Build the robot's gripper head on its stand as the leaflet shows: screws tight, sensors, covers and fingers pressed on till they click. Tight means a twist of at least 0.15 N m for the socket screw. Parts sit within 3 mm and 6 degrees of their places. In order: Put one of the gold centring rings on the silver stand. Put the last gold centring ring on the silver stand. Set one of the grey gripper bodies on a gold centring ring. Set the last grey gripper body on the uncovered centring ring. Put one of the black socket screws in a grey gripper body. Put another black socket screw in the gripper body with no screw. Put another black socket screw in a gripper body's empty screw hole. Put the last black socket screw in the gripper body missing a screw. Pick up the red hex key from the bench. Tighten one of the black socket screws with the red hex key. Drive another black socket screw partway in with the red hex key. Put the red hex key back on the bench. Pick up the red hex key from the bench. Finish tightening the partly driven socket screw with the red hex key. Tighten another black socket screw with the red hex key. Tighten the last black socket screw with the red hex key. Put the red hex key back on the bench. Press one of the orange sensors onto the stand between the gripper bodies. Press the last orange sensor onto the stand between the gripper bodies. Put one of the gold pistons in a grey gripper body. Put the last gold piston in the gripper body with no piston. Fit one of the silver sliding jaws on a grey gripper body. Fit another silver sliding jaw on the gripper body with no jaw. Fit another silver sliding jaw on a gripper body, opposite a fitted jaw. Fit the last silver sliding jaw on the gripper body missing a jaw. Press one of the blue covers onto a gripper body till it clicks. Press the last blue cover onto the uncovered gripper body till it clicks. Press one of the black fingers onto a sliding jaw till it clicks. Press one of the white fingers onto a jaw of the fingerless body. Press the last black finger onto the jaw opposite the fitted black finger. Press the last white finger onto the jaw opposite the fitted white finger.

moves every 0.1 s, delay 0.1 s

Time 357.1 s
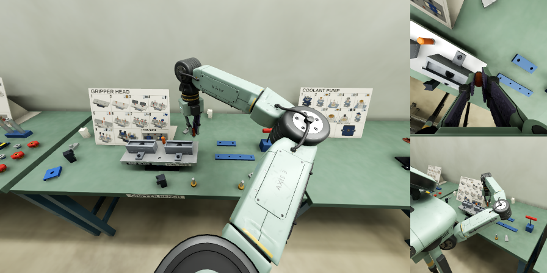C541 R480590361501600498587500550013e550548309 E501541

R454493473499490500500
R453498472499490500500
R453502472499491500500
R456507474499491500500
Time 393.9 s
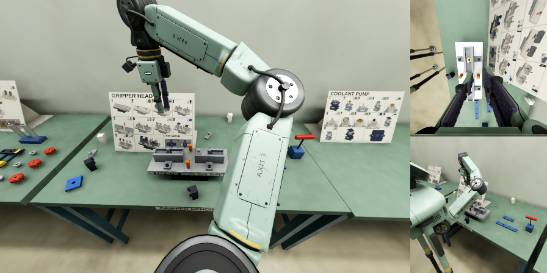C541 R460556353500600500504500600022e532531311 E501541

B515544501
B516545500
B516544500
B516544500
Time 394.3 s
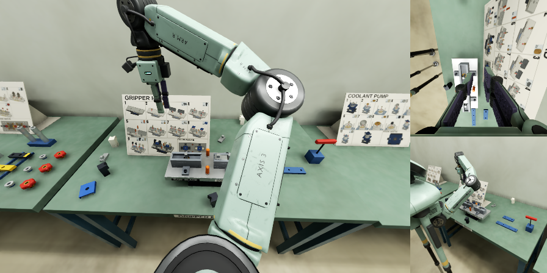C541 R460556353500600500504500600022e532531311 E501541

B516545500
B515545500
B515546500
B515544500
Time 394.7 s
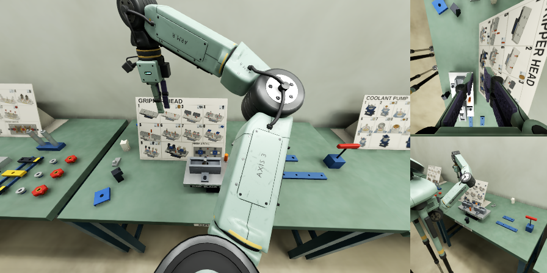C541 R460556353500600500504500600022e534531310 E501541

B515543500
B514540500
B514539500
B513537500
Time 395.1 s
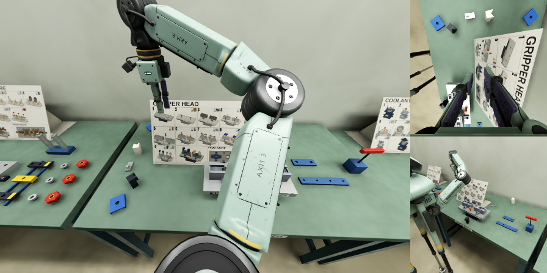C541 R460556353500600500504500600022e532531311 E501541

B512535500
B511533500
B510530501
B510527501
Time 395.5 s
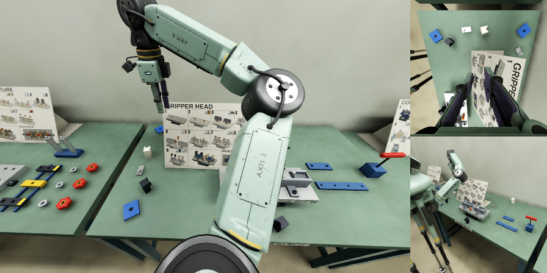C541 R460556353500600500504500600022e533531310 E501541

B509524500
B508521500
B506518500
B505515500
